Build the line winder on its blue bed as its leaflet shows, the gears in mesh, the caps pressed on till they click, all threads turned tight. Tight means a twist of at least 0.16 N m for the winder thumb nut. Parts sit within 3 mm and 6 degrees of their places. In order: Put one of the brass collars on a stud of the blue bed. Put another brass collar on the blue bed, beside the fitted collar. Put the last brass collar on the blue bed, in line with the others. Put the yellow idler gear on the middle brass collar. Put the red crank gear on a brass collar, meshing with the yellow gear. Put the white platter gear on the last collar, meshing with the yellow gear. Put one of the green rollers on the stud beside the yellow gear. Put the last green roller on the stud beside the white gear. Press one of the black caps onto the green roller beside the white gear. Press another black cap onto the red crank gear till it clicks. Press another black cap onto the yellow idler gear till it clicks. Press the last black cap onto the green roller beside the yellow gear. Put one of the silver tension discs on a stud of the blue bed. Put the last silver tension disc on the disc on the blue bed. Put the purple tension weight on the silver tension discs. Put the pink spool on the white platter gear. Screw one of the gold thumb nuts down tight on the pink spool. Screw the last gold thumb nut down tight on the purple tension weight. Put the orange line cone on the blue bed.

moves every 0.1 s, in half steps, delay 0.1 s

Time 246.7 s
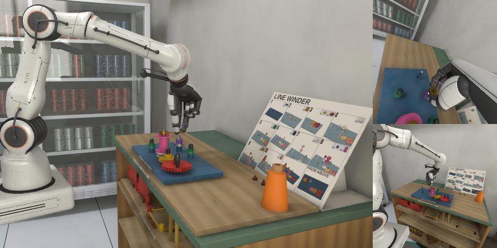C512 R494569554500600500528500596022t522546676i534589678m508589677r486561579l469559572e389481516

R499504502
R499508502
R500508500
R500510500
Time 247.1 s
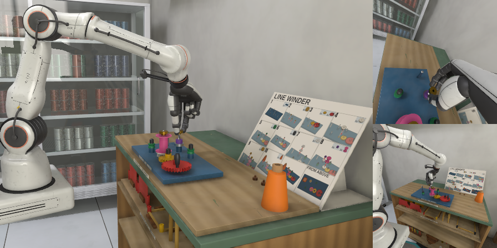C512 R494570555499600500528500596022t522546676i534589678m508589677r486561579l469559572e390481516

R498510499
R498510499
R498510499
R498510499i499496499m501496499
